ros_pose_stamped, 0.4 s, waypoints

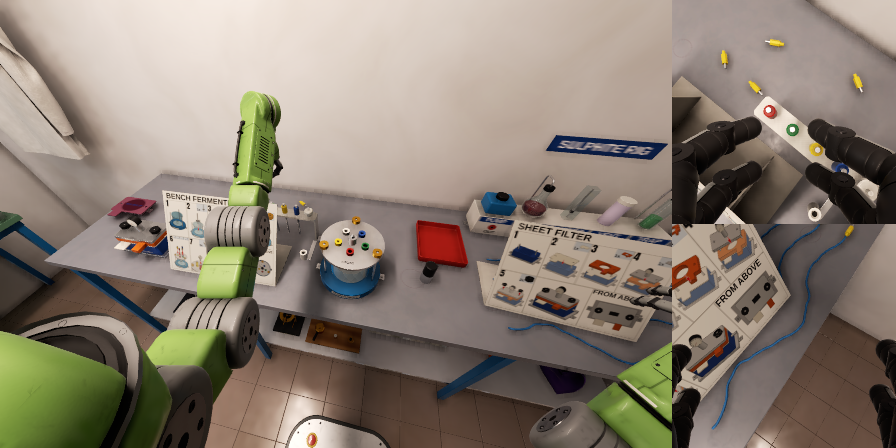R 425 -612 1119, 33 -47 -82, -82 -57 0, 126, tips 18 -74 147, 18 74 147, -18 74 147, -18 -74 147. L 726 399 1146, 31 33 -89, 62 -78 -7, 32, tips 18 24 147, 18 -24 147, -18 -24 147, -18 25 147. Base. Camera 114 16 1572, 69 15 -70, 21 -98 0
right_pose: {position: {x: 0.4247, y: -0.6120, z: 1.1192}, orientation: {x: 0.846, y: -0.441, z: 0.267, w: 0.138}}
right_gripper: {position: 0.1261}
right_thumb: {thumb_x: 0.0184, thumb_y: -0.0739, thumb_z: 0.1467}
right_index: {index_x: 0.0184, index_y: 0.0737, index_z: 0.1467}
right_middle: {middle_x: -0.0184, middle_y: 0.0737, middle_z: 0.1467}
right_ring: {ring_x: -0.0184, ring_y: -0.0737, ring_z: 0.1467}
left_pose: {position: {x: 0.7263, y: 0.3985, z: 1.1459}, orientation: {x: -0.921, y: -0.315, z: -0.203, w: 0.108}}
left_gripper: {position: 0.0321}
left_thumb: {thumb_x: 0.0183, thumb_y: 0.0241, thumb_z: 0.1467}
left_index: {index_x: 0.0184, index_y: -0.0240, index_z: 0.1470}
left_middle: {middle_x: -0.0184, middle_y: -0.0241, middle_z: 0.1468}
left_ring: {ring_x: -0.0184, ring_y: 0.0246, ring_z: 0.1465}
base: {forward: 0.0000, left: 0.0000, turn_left: 0.000}

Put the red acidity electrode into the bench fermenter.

right_pose: {position: {x: 0.4246, y: -0.6117, z: 1.1194}, orientation: {x: 0.846, y: -0.441, z: 0.266, w: 0.139}}
right_thumb: {thumb_x: 0.0184, thumb_y: -0.0738, thumb_z: 0.1467}
right_index: {index_x: 0.0184, index_y: 0.0736, index_z: 0.1467}
right_middle: {middle_x: -0.0184, middle_y: 0.0736, middle_z: 0.1467}
right_ring: {ring_x: -0.0184, ring_y: -0.0736, ring_z: 0.1467}
left_pose: {position: {x: 0.7537, y: 0.4660, z: 1.0602}, orientation: {x: -0.870, y: -0.401, z: -0.258, w: 0.124}}
left_gripper: {position: 0.0322}
left_thumb: {thumb_x: 0.0183, thumb_y: 0.0242, thumb_z: 0.1467}
left_index: {index_x: 0.0184, index_y: -0.0241, index_z: 0.1469}
left_middle: {middle_x: -0.0184, middle_y: -0.0242, middle_z: 0.1468}
left_ring: {ring_x: -0.0184, ring_y: 0.0249, ring_z: 0.1464}
base: {forward: 0.0001, left: 0.0000, turn_left: 0.000}
